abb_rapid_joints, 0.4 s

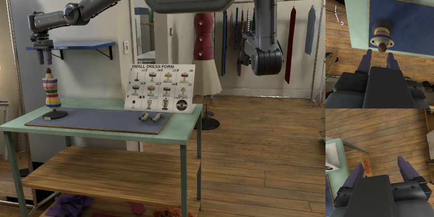R joints -17 6 -10 121 14 -74 -2, 429 -220 1048, 50 0 -87, 0 -100 0, 94. L joints 18 59 68 30 -55 -90 -25, 218 863 1126, -3 1 -100, -2 -100 -1, 43. Torso joints 663. Base. Camera -1108 -213 1327, 91 28 -30, 28 -96 -4
T_ROB_R: MoveAbsJ [-16.6,5.7,-10.2,121.2,13.5,-74.2,-2.0], vmax, fine, tool0;
T_ROB_R: g_MoveTo 94.0;
T_ROB_L: MoveAbsJ [17.7,58.8,67.5,30.0,-55.0,-90.0,-25.0], vmax, fine, tool0;
T_ROB_L: g_MoveTo 43.1;
Set_torso [662.6];
Set_base [0.0,0.0,0.0];

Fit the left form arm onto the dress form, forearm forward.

T_ROB_L: MoveAbsJ [12.0,62.5,56.0,34.4,-57.4,-83.5,-28.1], vmax, fine, tool0;
